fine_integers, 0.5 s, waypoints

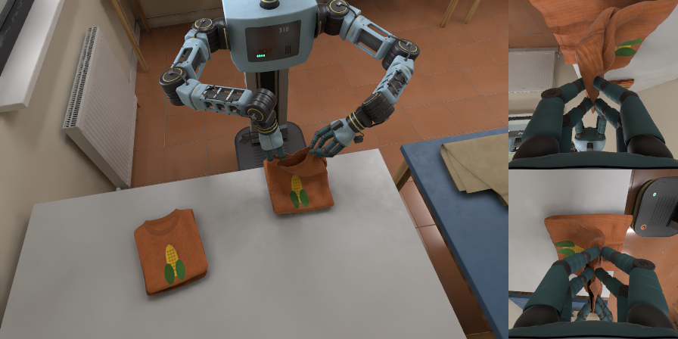R 535 -67 958, 8 17 -98, -100 1 -8, 0, tips 19 2 130, 19 17 130, -19 10 132, -19 -6 132. L 537 62 958, 6 -74 -67, 100 2 6, 0, tips 19 5 132, 19 -11 132, -19 -6 133, -19 9 132. Base. Camera 1075 -167 1753, -53 2 -84, 15 99 -6
53522,-6706,95822,-20905,20967,942,0,1867,169,12951,1857,1711,12970,-1857,953,13202,-1857,-640,13244,53691,6161,95761,17096,17059,-6997,0,1913,477,13160,1857,-1063,13226,-1857,-646,13287,-1857,864,13206,0,0,0

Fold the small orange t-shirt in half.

53523,-6704,95867,-20922,20976,969,0,1855,2462,11255,1857,-2008,10705,-1857,-3263,9920,-1857,3382,9853,53691,6161,95761,17113,17048,-6999,0,1875,-2401,11190,1857,3197,9949,-1857,3559,9789,-1857,-3146,9967,118,-2,1
